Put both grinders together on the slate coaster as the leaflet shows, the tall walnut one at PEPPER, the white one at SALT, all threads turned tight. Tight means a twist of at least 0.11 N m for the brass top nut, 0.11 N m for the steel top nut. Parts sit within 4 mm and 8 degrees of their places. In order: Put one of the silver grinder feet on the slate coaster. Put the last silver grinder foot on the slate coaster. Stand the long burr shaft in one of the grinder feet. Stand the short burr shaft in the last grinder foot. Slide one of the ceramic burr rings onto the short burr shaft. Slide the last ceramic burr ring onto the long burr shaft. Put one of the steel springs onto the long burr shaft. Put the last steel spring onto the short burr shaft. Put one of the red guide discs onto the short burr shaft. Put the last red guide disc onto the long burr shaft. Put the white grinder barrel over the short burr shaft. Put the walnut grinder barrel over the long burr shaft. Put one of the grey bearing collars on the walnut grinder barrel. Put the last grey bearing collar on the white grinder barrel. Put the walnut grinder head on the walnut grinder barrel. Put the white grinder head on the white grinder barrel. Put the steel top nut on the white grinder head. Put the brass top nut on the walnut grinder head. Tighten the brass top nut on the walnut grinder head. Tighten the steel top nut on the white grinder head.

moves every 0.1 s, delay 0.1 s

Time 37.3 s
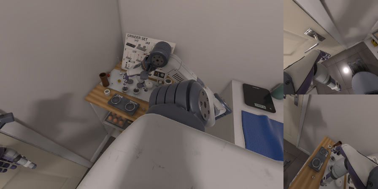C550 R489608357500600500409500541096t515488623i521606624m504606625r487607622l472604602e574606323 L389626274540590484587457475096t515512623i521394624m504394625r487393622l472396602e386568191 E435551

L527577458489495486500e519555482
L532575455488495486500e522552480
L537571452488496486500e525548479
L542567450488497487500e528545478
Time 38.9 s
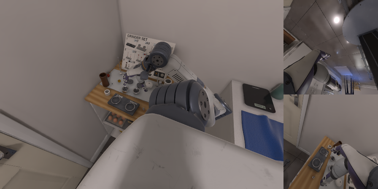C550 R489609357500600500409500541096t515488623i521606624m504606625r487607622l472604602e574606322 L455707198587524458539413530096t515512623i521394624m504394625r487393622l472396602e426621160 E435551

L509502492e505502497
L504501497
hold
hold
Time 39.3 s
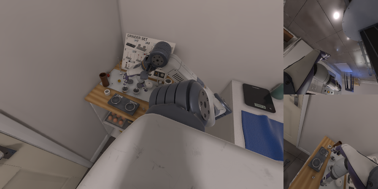C550 R489608357500600500409500541096t515488623i521606624m504606625r487607622l472604602e574606323 L460708194588521457537413533096t515512623i521394624m504394625r487393622l472396602e429622159 E435551

hold
B502500496
B509500486
B518500472
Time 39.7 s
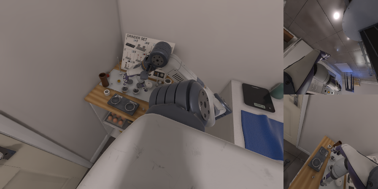C550 R489608357500600500409500541096t515488623i521606624m504606625r487607622l472604602e574606323 L460708194588521457537413533096t515512623i521394624m504394625r487393622l472396602e429622158 E435551

L498500501 B528501457
B536502445
B542503435
B545506431
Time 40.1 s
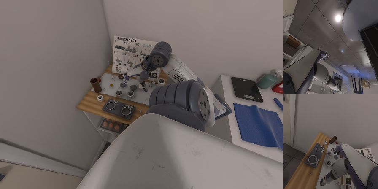C550 R489608357500600500409500541096t515488623i521606624m504606625r487607622l472604602e574606324 L460708194588521457537413533096t515512623i521394624m504394625r487393622l472396602e433622156 E435551

B546509429
B544511430
B540512436
B534512444
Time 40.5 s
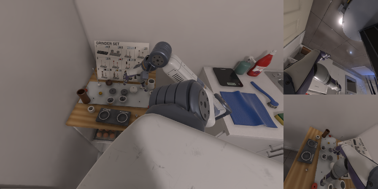C550 R489609357500600500409500541096t515488623i521606624m504606625r487607622l472604602e575606324 L460708194588521457537413533096t515512623i521394624m504394625r487393622l472396602e433622157 E435551

B527511454
B518508467
B509505482
hold
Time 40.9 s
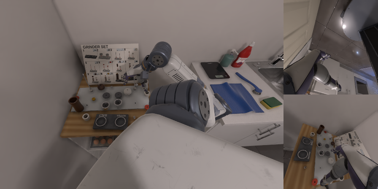C550 R489609356500600500409500541096t515488623i521606624m504606625r487607622l472604602e575606322 L460708194588520457537413533096t515512623i521394624m504394625r487393622l472396602e430622159 E435551

hold
hold
hold
hold
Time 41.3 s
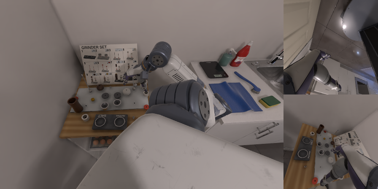C550 R489609357500600500409500541096t515488623i521606624m504606625r487607622l472604602e574606323 L460708194588521457537413533096t515512623i521394624m504394625r487393622l472396602e428622159 E435551

hold
hold
hold
hold
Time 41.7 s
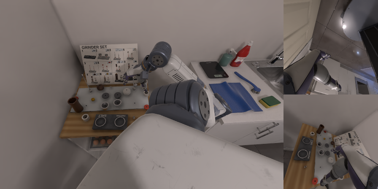C550 R489609357500600500409500541096t515488623i521606624m504606625r487607622l472604602e574606323 L460708194588521457537413533096t515512623i521394624m504394625r487393622l472396602e429622159 E435551

hold
hold
R500503500e500504500 L500504500e500504500
R500510500e500510500 L500510500e500510500
R500517500e500517500 L500516500e500517500
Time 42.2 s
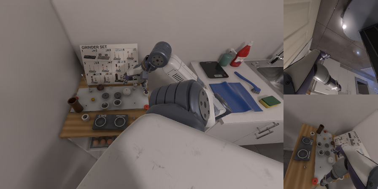C550 R489609357500600500409500541096t515488623i521606624m504606625r487607622l472604602e574606323 L460708194588521457537413533096t515512623i521394624m504394625r487393622l472396602e429622159 E435551

R500523500e500521499 L500522500e500521501
R500528500e501524496 L500528500e501524503
R500527500e501524496 L500528500e501525503
R500523500e500523499 L500524500e501523501
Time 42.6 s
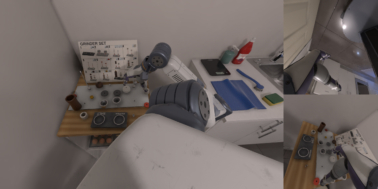C550 R489610356500600500409500541096t515488623i521606624m504606625r487607622l472604602e575606322 L460709194588521457537413533096t515512623i521394624m504394625r487393622l472396602e429623159 E435551

R500521500e500522500 L500521500e500522500
R500522500e500522500 L500521500e500522500
R500522500e500522500 L500521500e500522500
R500521500e500522501 L500521500e500522500
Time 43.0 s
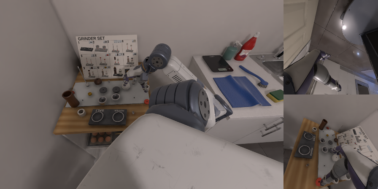C550 R489610356500600500409500541096t515488623i521606624m504606625r487607622l472604602e575606321 L460710194588521457537413533096t515512623i521394624m504394625r487393622l472396602e429623160 E435551

R500522500e500522501 L500522500e500522500
R500522500e500522501 L500522500e500523500
R500522500e500522501 L500522500e500522500
R500521500e500522500 L500522500e500522500
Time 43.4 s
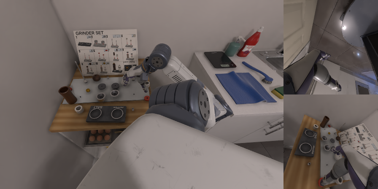C550 R489610356500600500409500541096t515488623i521606624m504606625r487607622l472604602e575606321 L460709194588521457537413533096t515512623i521394624m504394625r487393622l472396602e429623160 E435551

R500519500e499521502 L500519500e499521499
R500514500e499519505 L500514500e498518496
hold
L500502500
